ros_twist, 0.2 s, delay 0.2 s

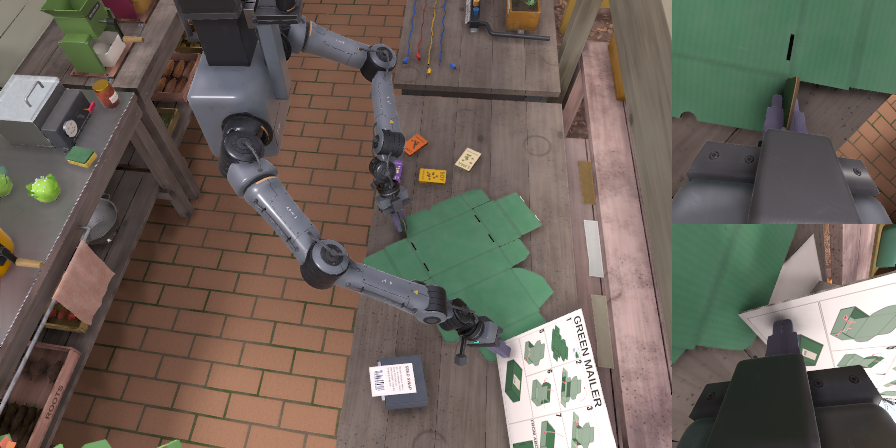R 725 -555 56, 72 -18 -67, 65 -17 74, 0. L 438 -155 24, 30 -44 -85, -86 -50 -4, 7. Base. Camera 439 -1006 1408, -13 52 -85, 99 10 -9

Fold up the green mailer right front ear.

right_twist: {linear: {x: 0.000, y: 0.000, z: 0.000}, angular: {x: 0.00, y: 0.00, z: 0.00}}
right_gripper: {position: 0.005}
left_twist: {linear: {x: -0.011, y: -0.010, z: 0.004}, angular: {x: -0.01, y: 0.01, z: 0.03}}
left_gripper: {position: 0.000}
cmd_vel: {linear: {x: 0.000, y: 0.000}, angular: {z: 0.00}}
